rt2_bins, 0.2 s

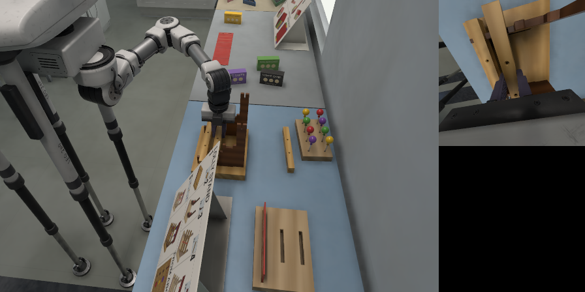R 596 68 107, 0 0 -100, 100 6 0, 22. Base. Camera 745 -713 856, -13 69 -71, 98 18 -1

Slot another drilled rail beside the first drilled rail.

0 128 128 124 128 128 128 254 128 128 128
